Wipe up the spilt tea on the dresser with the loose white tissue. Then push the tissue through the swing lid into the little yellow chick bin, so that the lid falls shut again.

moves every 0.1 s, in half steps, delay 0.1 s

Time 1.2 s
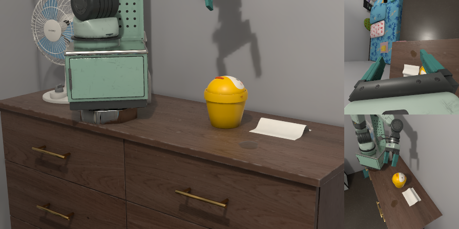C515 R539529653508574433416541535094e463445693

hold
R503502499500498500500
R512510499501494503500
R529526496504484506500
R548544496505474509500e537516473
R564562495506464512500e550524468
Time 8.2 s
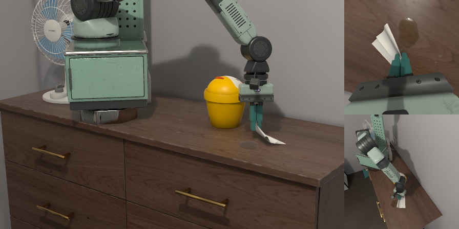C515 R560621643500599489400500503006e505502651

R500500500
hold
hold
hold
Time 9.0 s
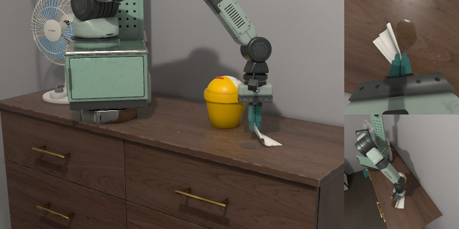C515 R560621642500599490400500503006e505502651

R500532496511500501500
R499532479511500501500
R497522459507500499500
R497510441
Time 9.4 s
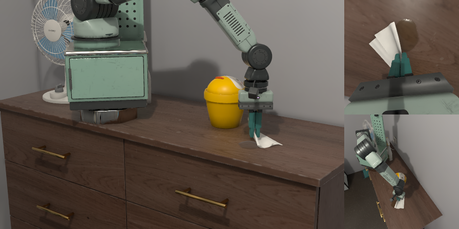C515 R560626640499600495400500503006e503510646

R497504428
R497500423
R496500425
R484502446
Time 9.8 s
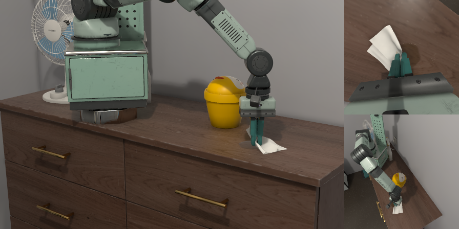C515 R559627625500600496400500503006e499515640

R473500474
R479500517
R490500553
R503500579
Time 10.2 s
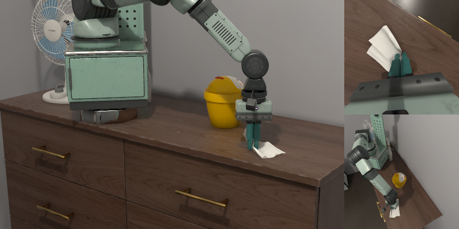C515 R555627623500600496400500503006e497512639

R503500579
R498500579
R491500566e519472529
R483500518e502484510
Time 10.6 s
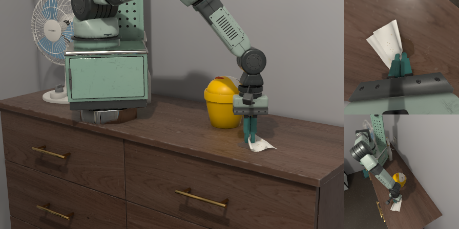C515 R555627639500600496400500503006e502506645

R477500469e483498485
R482500434e470514466
R491502425e472524467
R497500423
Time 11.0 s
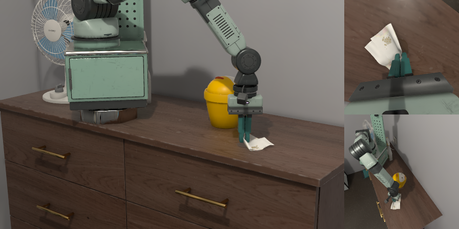C515 R552627632500600496400500503006e497508641

R495500427
R484500450
R473502487
R477500529
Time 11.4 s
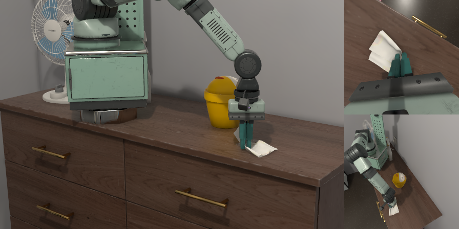C515 R549627621500600497400500503006e493510636

R493500561
R503500579
R503500577
R502500570
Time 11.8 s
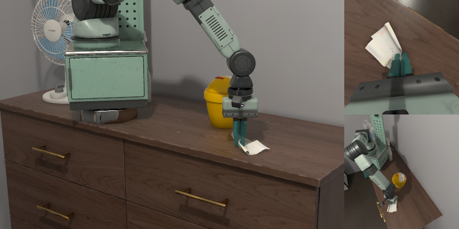C515 R547627632500600496400500503006e497504642

R501500558
R501500536
hold
R500500500
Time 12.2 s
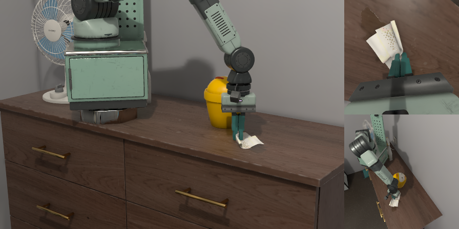C515 R548627642500600496400500503006e500502646

hold
hold
hold
hold
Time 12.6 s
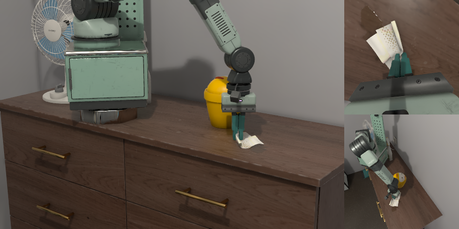C515 R548627642500600496400500503006e500502646

hold
hold
hold
hold
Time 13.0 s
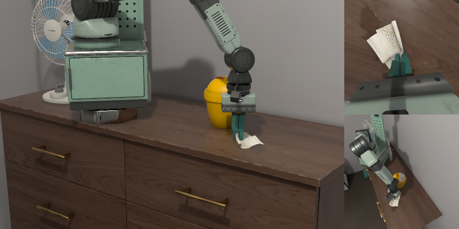C515 R548627642500600496400500503006e500502646

hold
hold
hold
hold
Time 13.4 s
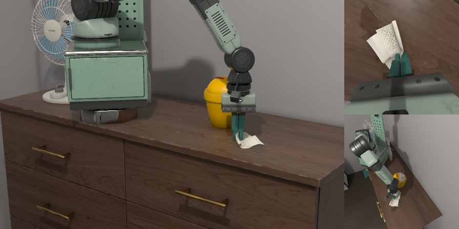C515 R548627642500600496400500503006e500502646

hold
hold
R511504501
R524506500
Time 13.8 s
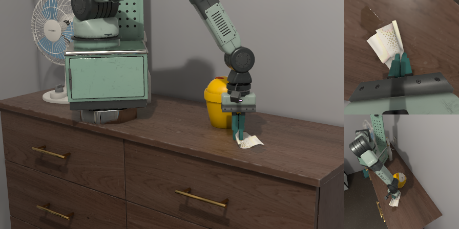C515 R548627642500600496400500504006e500503646

R549506499
R568504497
R580504496
R574504493
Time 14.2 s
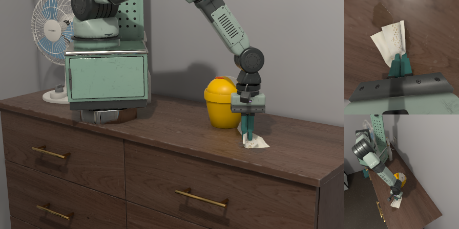C515 R558627642500600496400500503006e504510647

R537504482
R494504471
R455504474
R428504488
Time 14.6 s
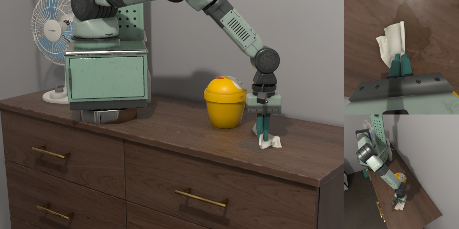C515 R564627638500600496400500503006e504512645

R416504500
R420504500
R443504484
R478504467
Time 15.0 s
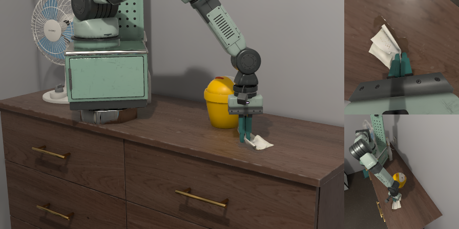C515 R549627637501600496400501503006e498504642

R521504470
R557504483
R577504492
R576504489
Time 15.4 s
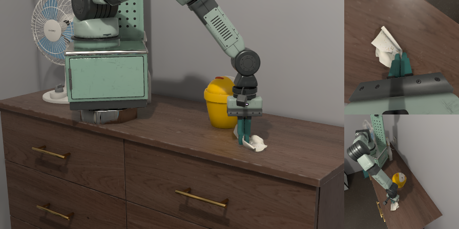C515 R555627632499600497400500503006e500511642

R554504479
R523504471
R478504476
R441504490
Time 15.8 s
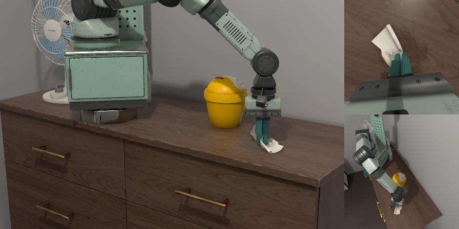C515 R563627628500600497400500503006e501516642

R420504500e467454485
R419504499e468458487
R441504483e474478485
R471504468e481504484
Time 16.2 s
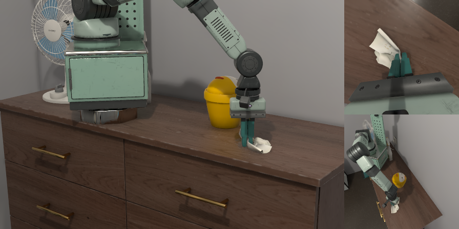C515 R549627628501600496400501503006e495508639

R516504470e503526493
R554504484
R578504495
R580504496
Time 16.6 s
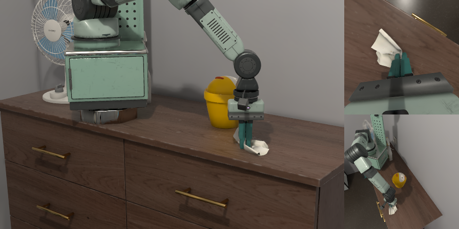C515 R554627623500600497400500503006e497514639

R568504483
R547504471
R497504474
R451504486
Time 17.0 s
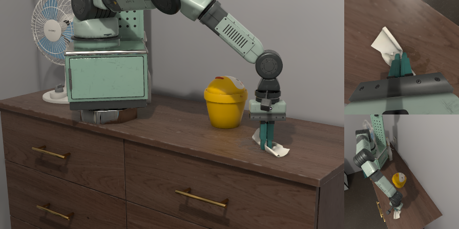C515 R566627619500600497400500503006e501522641

R421504494
R417504498
R421504494
R433504484
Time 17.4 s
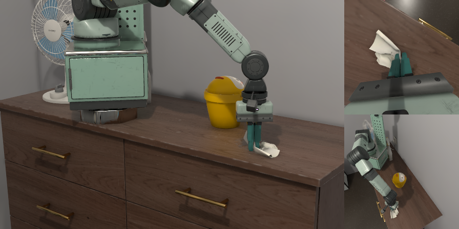C515 R552627618501600496400501503006e493513636

R480504477
R531504477
R568504483
R577504492
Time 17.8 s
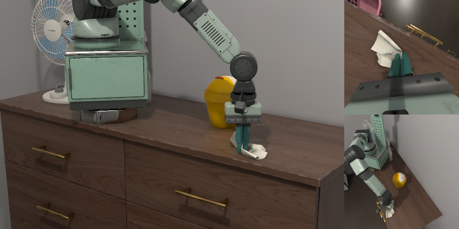C515 R551627614500600497400500503006e493517635

R572504497
R563504499
R538504500
hold
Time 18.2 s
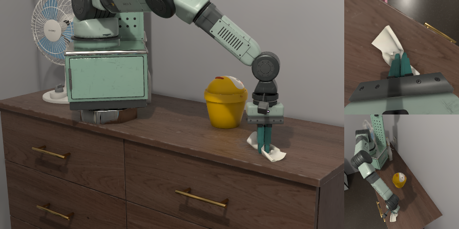C515 R564627613500600496400500503006e500525639

R504504500
hold
R502504501
R502504505
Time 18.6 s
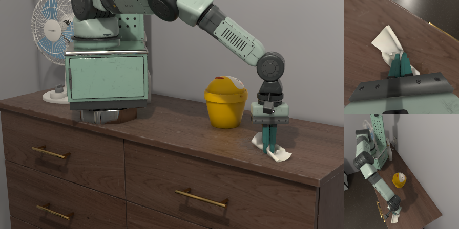C515 R565627613500600496400500503006e501525640

R502506529
R499506557
R501506578
R502506585
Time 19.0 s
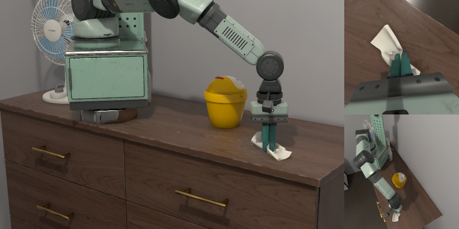C515 R565627620500600496400501504006e502520641

R501506587e524468529
R502506589
R500506589
R498506583
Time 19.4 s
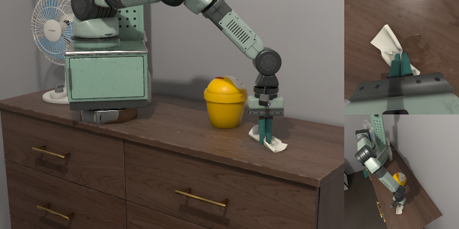C515 R566627636500600496400501504006e506514647

R482506556
R469506523
R471506477
R482506440
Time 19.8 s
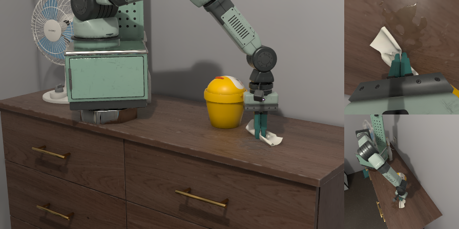C515 R563627645501600496400501503006e506510648

R490506418
R493506412
R493506412
R492506414
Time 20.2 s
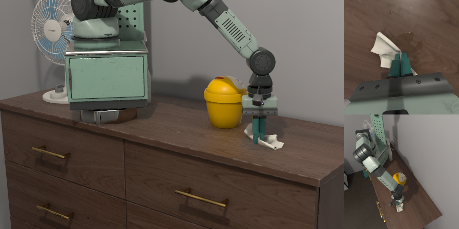C515 R561627630500600497400500503006e501515641

R484506422
R474506439
R475506488
R481506540
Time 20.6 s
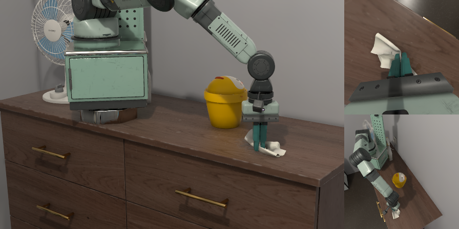C515 R558627616501600497400501503006e496518637

R491506575
R496506584
R498506588
R500506589
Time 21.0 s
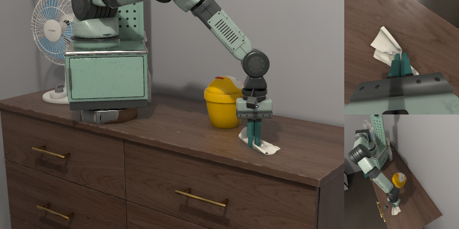C515 R557627630501600496400501504006e500511642

R501506587
R495506580e529478538
R480506537e509484518
R469506492e489492490
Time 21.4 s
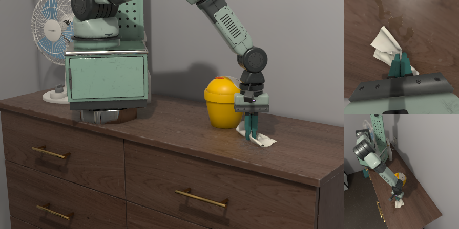C515 R557627645501600496400501503006e504505648

R471506449e472508469
R482506425e471522464
R491506416
R494506415
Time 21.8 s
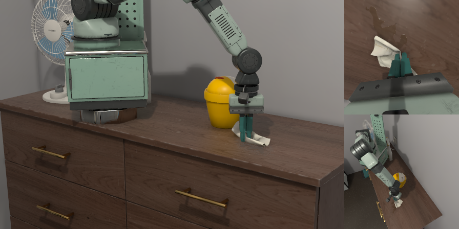C515 R553627635500600497400500503006e498508642

R494506415
R490506418
R477506456
R468506498
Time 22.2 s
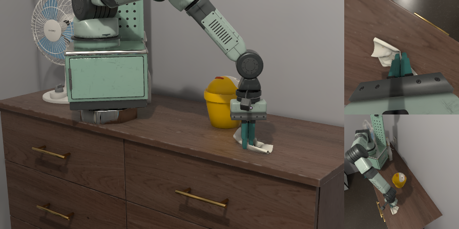C515 R552627620500600497400500503006e493513636

R476506542
R487506569
R497506585
R500508584
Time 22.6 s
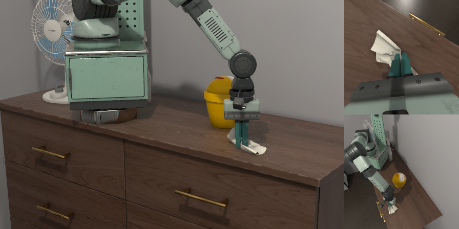C515 R548627628501600496400501504006e496506640

R500508580
R501508569
R499506544
hold
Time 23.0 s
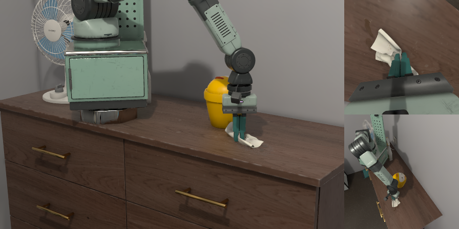C515 R549627642500600495400501504006e500502646

hold
hold
R497506483502500501500
R496506458
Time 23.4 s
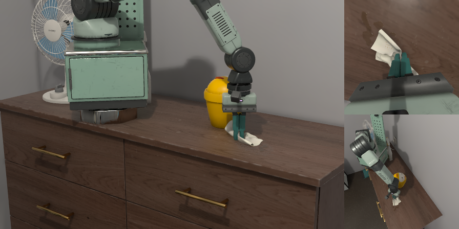C515 R549627643500600496400500503006e500503645

R494506433
R495506422
R495506416
R498506420
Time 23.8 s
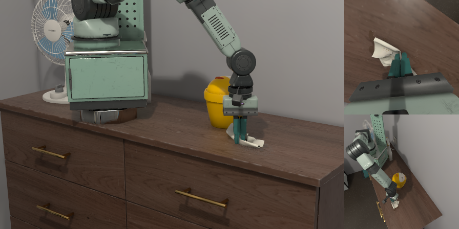C515 R548627631500600497400500503006e494508638

R511506439
R524506467
R524506514
R516506554
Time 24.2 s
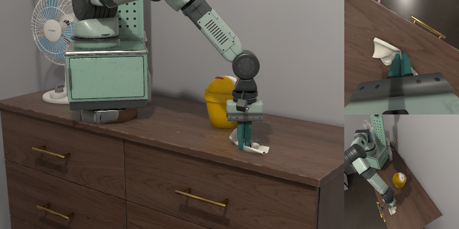C515 R551627621500600497400500503006e494512637

R506506580
R503506583
R502506585
R506506580e536480541
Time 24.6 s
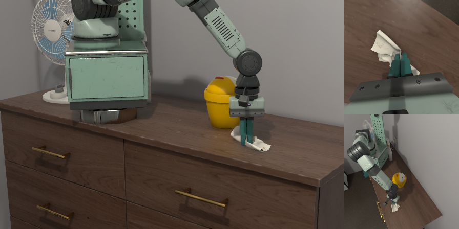C515 R553627635500600496400501504006e499507643

R516506541e526500525
R527506499
R521506457
R508506431
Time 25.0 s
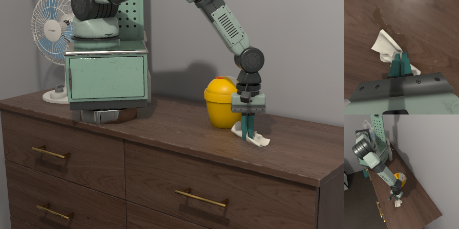C515 R556627641500600497400500503006e502508645

R497506417
R496506414
R494506415
R497506417
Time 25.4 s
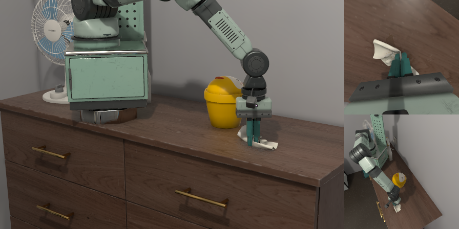C515 R557627625500600497400500503006e497515639

R509506429
R520506448
R521506497
R516506545
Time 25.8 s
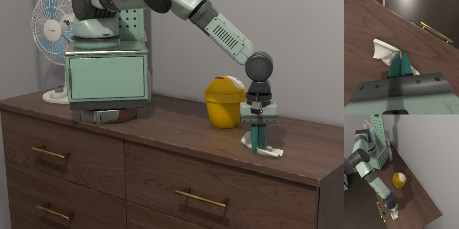C515 R559627613500600497400500503006e497521637

R510506578
R505506584
R502506585
R502506585
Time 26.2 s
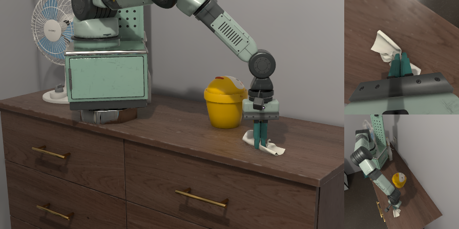C515 R561627627500600496400501504006e501514642

R503506588
R504506580
R516506545
R528506502
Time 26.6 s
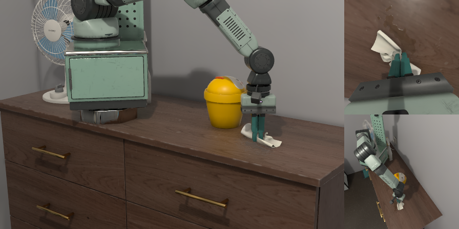C515 R562627642500600496400500503006e505511647

R524506463
R509506434
R496506419
R495506413
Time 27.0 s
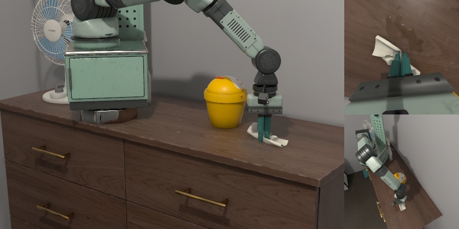C515 R566627634500600497400500503006e503517644

R495506418
R494506415
R494506424
R496506438
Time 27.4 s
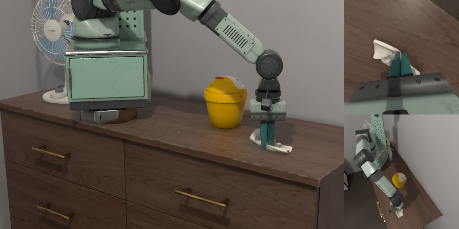C515 R565627618500600497400500503006e500524639

R496506461
R495506482
hold
hold
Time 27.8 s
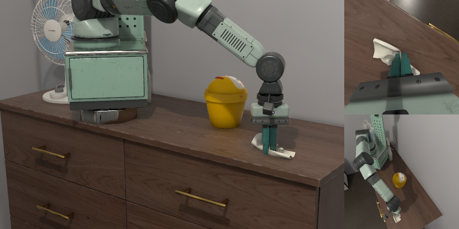C515 R565627612500600497400501503006e500526639

hold
R503506521
R504506544
R480506548
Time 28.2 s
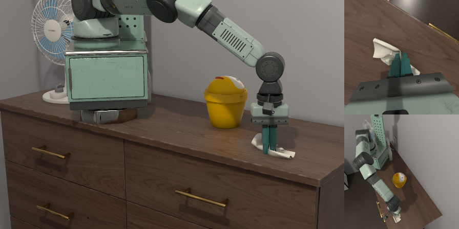C515 R566627614500600496400501504006e501524640

R445506532e480450491
R425506518
R425506513
R465506519
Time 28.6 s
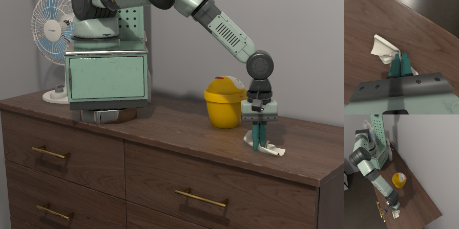C515 R556627620501600496400501503006e495514637

R510506527
R551506522
R568506515
R556506518
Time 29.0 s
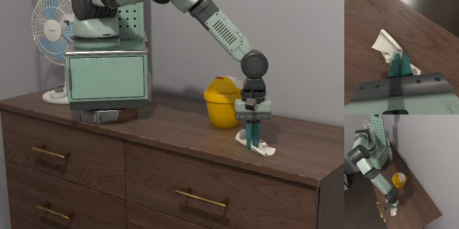C515 R559627623500600497400500503006e500517640

R528506529
R485506526
R446506516
R420506506
